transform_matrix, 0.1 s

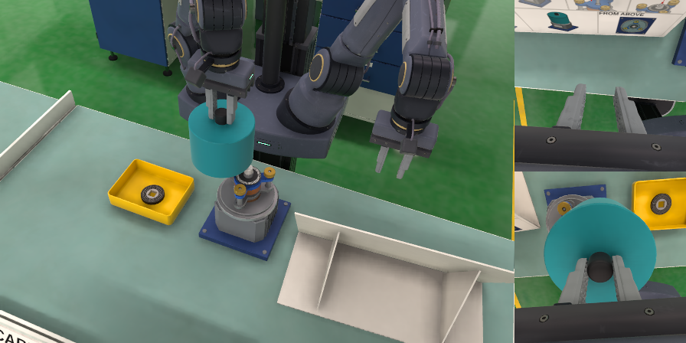R 438 51 315, 0 0 -100, 1 -100 0, 27. L 371 388 236, 0 0 -100, 1 -100 0, 32. Base. Camera 1066 334 916, -64 -21 -74, -36 93 4
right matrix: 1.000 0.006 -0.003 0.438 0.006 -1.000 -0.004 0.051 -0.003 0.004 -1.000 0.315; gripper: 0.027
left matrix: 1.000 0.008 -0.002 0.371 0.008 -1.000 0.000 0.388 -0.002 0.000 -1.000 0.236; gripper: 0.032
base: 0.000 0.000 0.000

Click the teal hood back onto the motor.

right matrix: 1.000 0.006 -0.002 0.441 0.006 -1.000 0.002 0.095 -0.002 -0.002 -1.000 0.321; gripper: 0.000
left matrix: 1.000 0.009 -0.002 0.371 0.009 -1.000 0.001 0.388 -0.002 -0.001 -1.000 0.237
